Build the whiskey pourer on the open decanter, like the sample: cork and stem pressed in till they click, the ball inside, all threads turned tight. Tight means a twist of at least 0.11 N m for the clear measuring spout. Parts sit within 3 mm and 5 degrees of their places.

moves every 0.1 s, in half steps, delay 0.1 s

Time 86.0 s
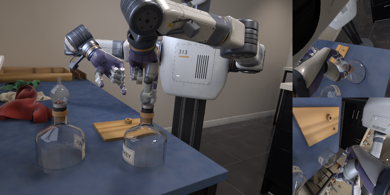C514 R472536414530549418580533549044t515506624i515587626m506543574r490540566l479539560e410511514 L499534385500600501488501401036t516480624i524428625m506429625r490458556l478459551e559494403

L500500500500502500500t500501500i500499500m500499500r500501501
Lt500502500i500497500m500497500
L500500500500498500500t500504500i500495500m500495500
L500500500500474500500t500505500i500493500m500493500r500501502l500501503
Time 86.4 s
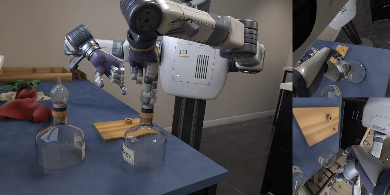C514 R472536414530549418580533549044t515506624i515587626m506543574r490540566l479539560e410511514 L499534385500600501487501401040t516482624i524426625m506427625r490458556l478459551e559494403

L500500500500444500500t499505500i500495500r500501506
L502500499498414501500t499502500l501502504
L502498499498396501500l501501504e628484453
L502498499498388501500r500500502
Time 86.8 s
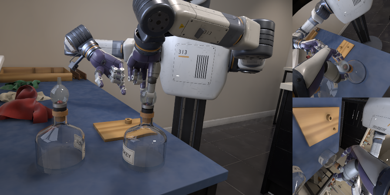C514 R472536414530549418580533549044t515506624i515587626m506543574r490540566l479539560e410511514 L499534385501600500521499402051t515487624i524420625m506421625r490459561l478460554e571493397

L501498502500384500500r500500502l500500503e625460482
L501498502500384503500r500500502
L500498500500382503500r500500502l500500502e592422514
L500498500500388503500r500500502
